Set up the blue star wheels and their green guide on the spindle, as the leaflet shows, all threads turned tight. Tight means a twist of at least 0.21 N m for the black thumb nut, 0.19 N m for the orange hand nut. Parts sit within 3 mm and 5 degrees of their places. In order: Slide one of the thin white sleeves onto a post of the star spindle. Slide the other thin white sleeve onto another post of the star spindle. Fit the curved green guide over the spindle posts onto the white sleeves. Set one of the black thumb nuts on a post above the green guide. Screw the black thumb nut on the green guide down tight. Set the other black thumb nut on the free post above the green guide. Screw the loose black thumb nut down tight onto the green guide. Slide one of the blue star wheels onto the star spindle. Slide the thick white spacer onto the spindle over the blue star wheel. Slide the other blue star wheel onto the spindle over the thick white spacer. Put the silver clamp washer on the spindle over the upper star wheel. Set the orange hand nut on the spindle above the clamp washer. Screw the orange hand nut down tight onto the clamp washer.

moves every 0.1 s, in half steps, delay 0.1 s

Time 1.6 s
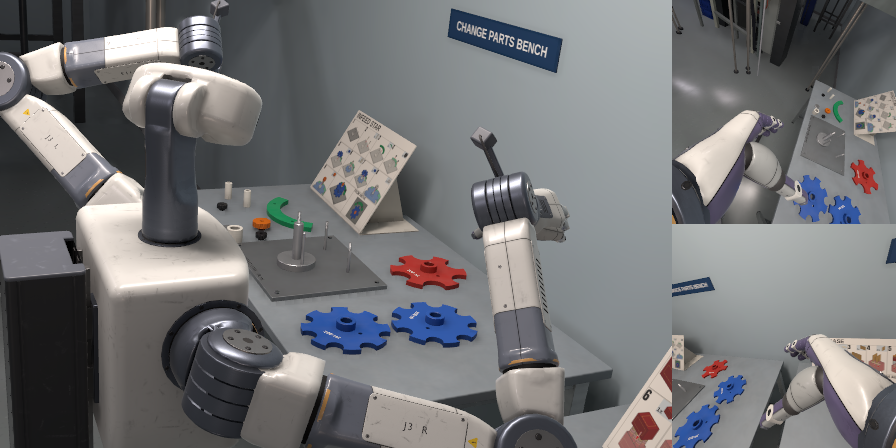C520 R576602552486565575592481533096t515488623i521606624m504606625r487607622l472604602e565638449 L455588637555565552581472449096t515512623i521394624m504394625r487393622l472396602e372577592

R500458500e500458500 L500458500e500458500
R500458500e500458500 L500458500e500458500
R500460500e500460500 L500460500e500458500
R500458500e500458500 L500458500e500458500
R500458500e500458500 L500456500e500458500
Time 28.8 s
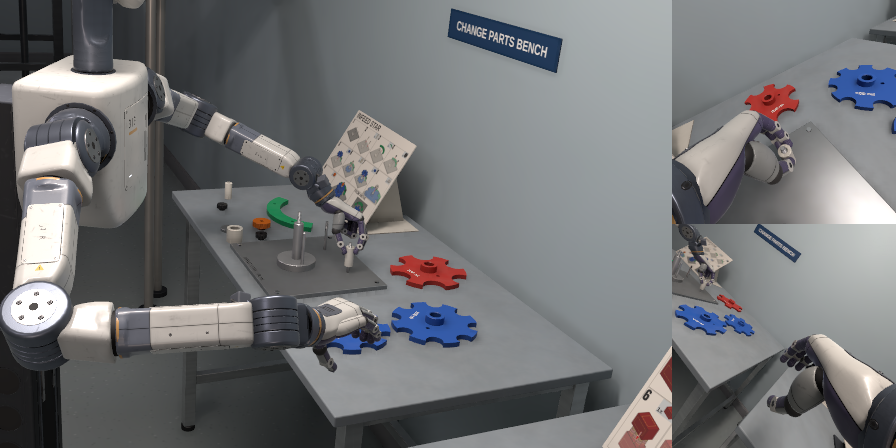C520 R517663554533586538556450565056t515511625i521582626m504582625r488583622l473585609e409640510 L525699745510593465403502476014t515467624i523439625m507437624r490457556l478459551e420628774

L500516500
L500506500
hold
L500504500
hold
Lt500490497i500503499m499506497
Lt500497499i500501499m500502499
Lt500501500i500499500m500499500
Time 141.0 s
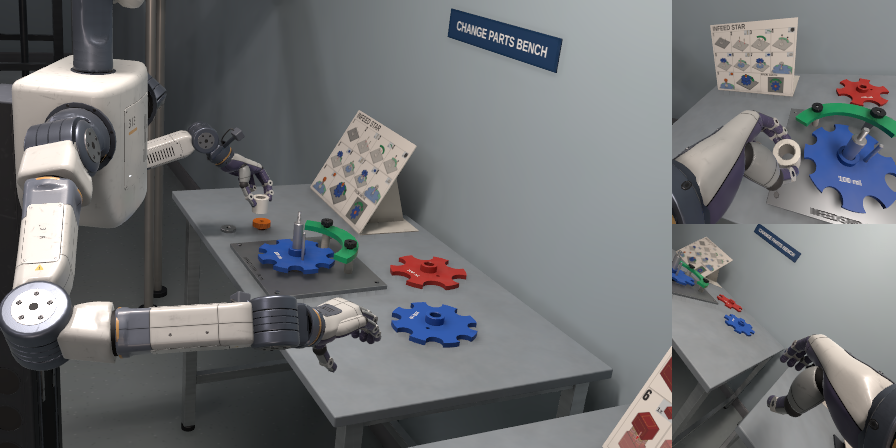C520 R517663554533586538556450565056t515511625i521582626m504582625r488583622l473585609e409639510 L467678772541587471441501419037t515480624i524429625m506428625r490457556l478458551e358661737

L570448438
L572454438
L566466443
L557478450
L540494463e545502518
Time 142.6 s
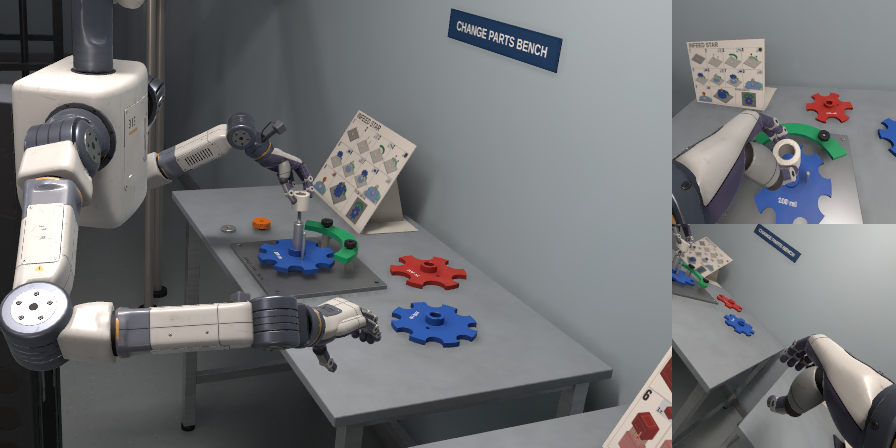C520 R517663554533586538556450565056t515511625i521582626m504582625r488583622l473585609e409640510 L491668751541587471441501419037t515480624i524428625m506428625r490457556l478458551e382665747

L500546500
L500540500
L500530500
L500528500
L499532502
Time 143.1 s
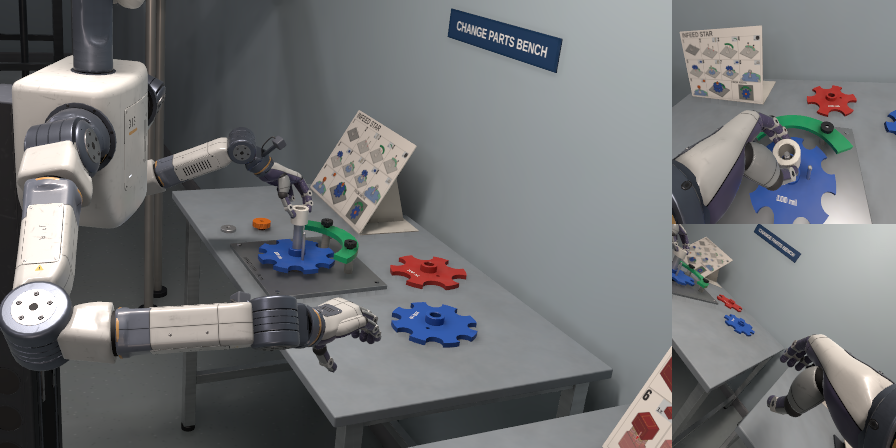C520 R517663554533586538556450565056t515511625i521582626m504582625r488583622l473585609e409640510 L491678751540587471441500419037t515479624i524428625m506428625r490457556l478458551e379667743

L500544500
L500554500e485506482
L498556499e487506483
L500548500e491506484
L500532500e494506487
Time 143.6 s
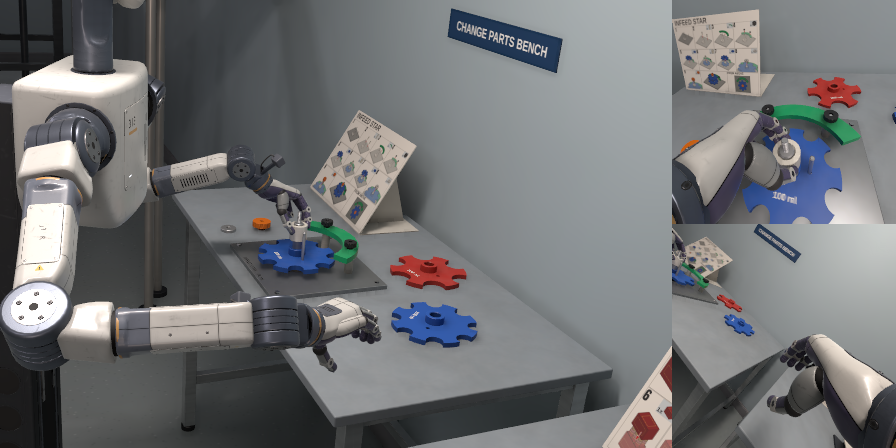C520 R517663554533586538556450565056t515511625i521582626m504582625r488583622l473585609e409640510 L491690752540587471441500419037t515479624i524428625m506428625r490457556l478458551e376669739

L500518500e498502493
hold
hold
hold
hold
Lt501490498i499504499m500505499
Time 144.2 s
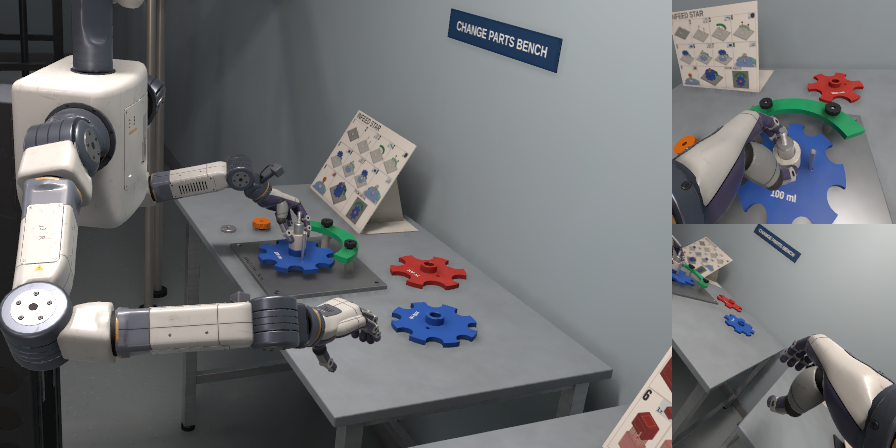C520 R516663554533586538556450565056t515511625i521582626m504582625r488583622l473585609e409639510 L491694752540587471441500419038t515480624i524427625m506427625r490457556l478458551e376670737

Lt500499500i500500501m500501500
Lt500502500i500498500m500498500
Lt500504500i500496500m500496500
Lt500506500i500494500m500494500r500501502l500501502
Lm500495500r500504503l500501504
Lt500503500m500498500r500501505l500501503
Lr500501503l501501505
Lr500499505
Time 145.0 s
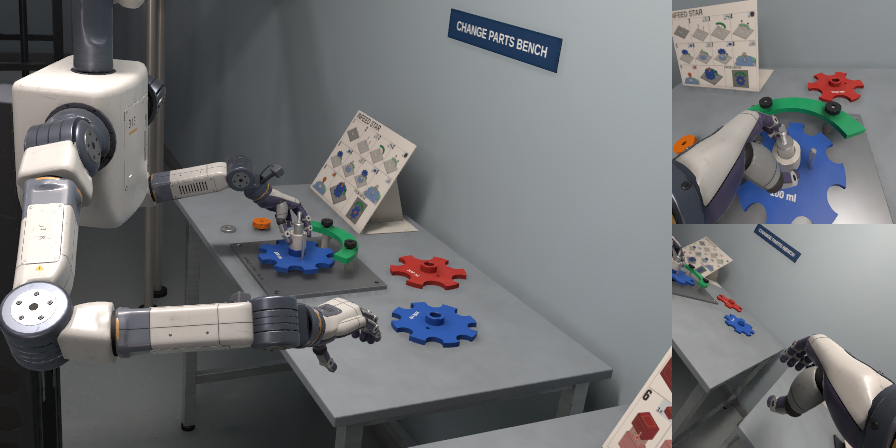C520 R517663554533586538556450565056t515511625i521582626m504582625r488583622l473585609e409640510 L491694751540587471441500419051t515486624i524421626m506420625r490460559l478460554e376670737

Lr500501505l501501504
Lt500499500l500500502
Lr500500502
Lr500500501l500500501
L500490500t500503500i500497500m500497500
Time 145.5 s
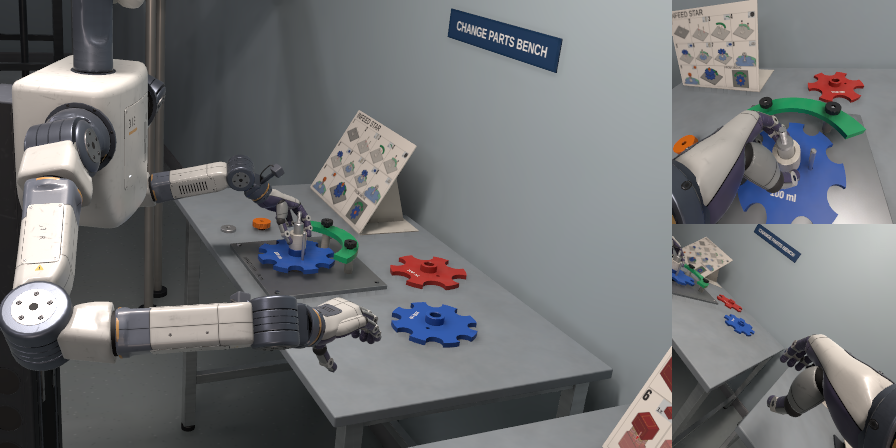C520 R517663554533586538556450565056t515511625i521582626m504582625r488583622l473585609e409640510 L491694751540587471441500419050t515486624i524421626m506421625r490460565l478461559e376670737

L500472500
L500450500
L500432500
L500428500
L503430497
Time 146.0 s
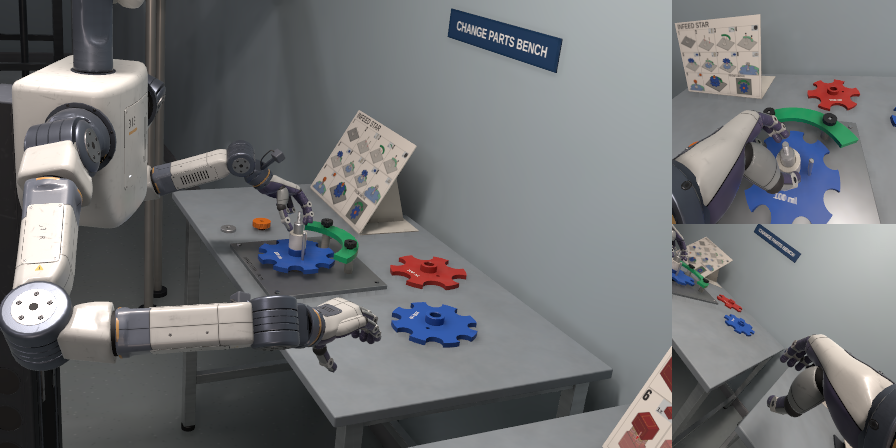C520 R517663554533586538556450565056t515511625i521582626m504582625r488583622l473585609e409640510 L491681751540587471441500419056t515489624i524418626m506418625r490460566l479461560e378668741

L517442489500504500500
L536458474500508500500e550490532
L559476459500510500500
L578492445500512500500
L587504437500512500500
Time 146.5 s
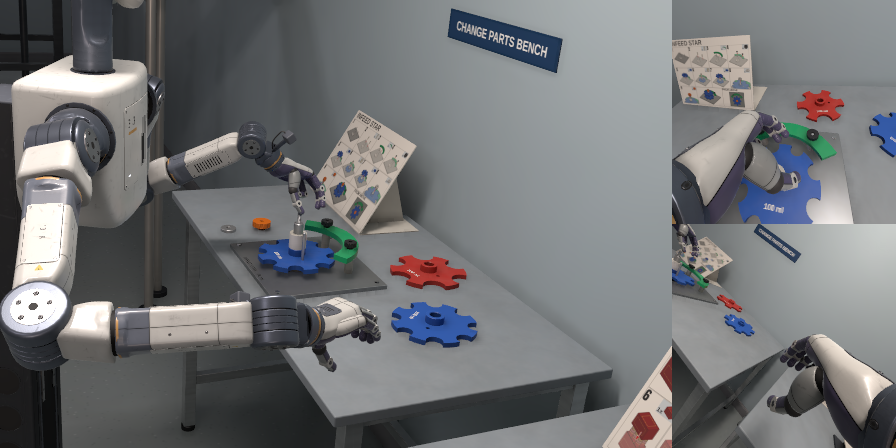C520 R516663554533586538556450565056t515511625i521582626m504582625r488583622l473585609e409639510 L500672745539587469437500423056t515489624i524418626m506418625r490460566l479461560e388666747

L591512432500512500500
L591520432500512500500
L588524435500512500500
L586528435498510499500
L586530435499510497500
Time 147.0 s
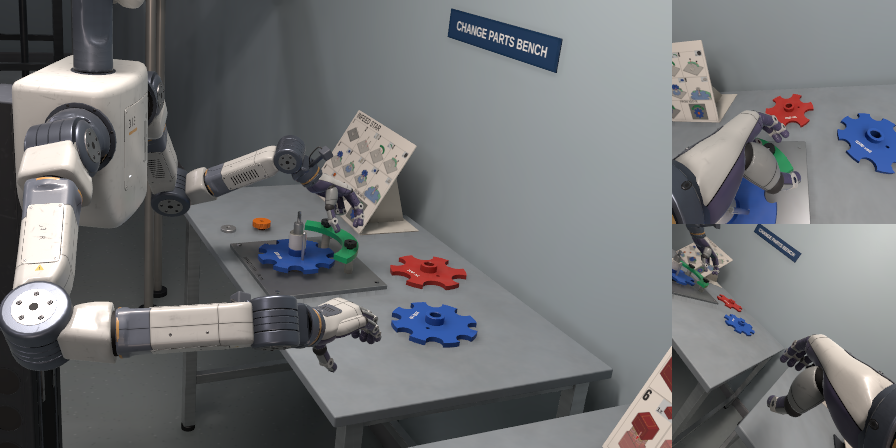C520 R517664554533586538556450566056t515511625i521582626m504582625r488583622l473585609e409639510 L523676728534587465429500430056t515489624i524418626m506418625r490460566l479461560e412669744

L589532433501510498500
L589534433501510498500
L586536435498510499500
L584540434498510499500
L584542434500510500500
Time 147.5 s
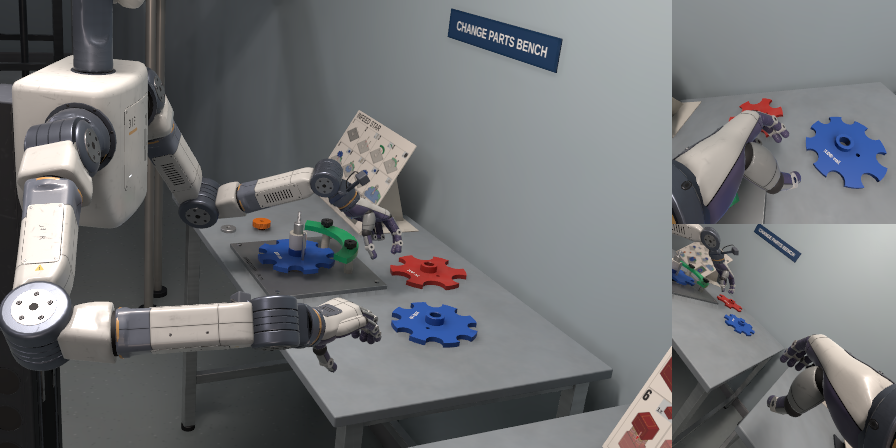C520 R517664554533586538556450565056t515511625i521582626m504582625r488583622l473585609e409639510 L546685711531587461422500437056t515489624i524418626m506418625r490460566l479461560e432670732

L584544436501510498500
L579544436499510497500e563480452
L574548439499510497500
L560544449500510500500
L540536463500506500500
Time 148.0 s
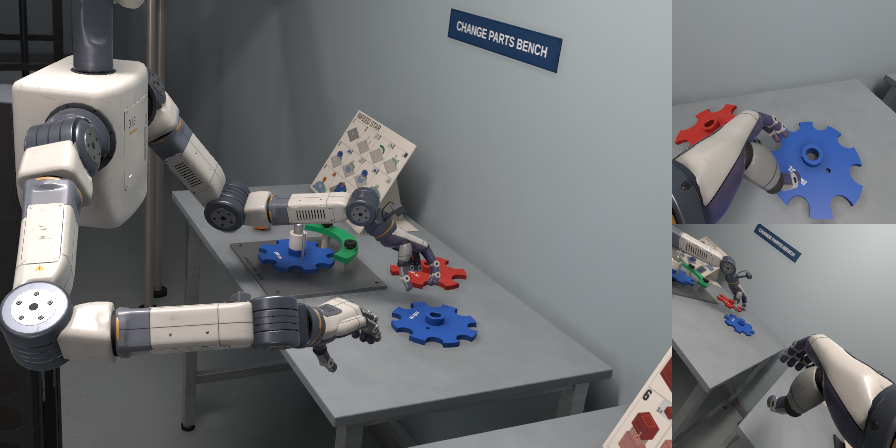C520 R517664554533586538556450565056t515511625i521582626m504582625r488583622l473585609e409639510 L566696694528587458417500445056t515489624i524418626m506418625r490460566l479461560e450666719

L522524478501504498500
L507514492
L501504498498500499500
hold
L500502500
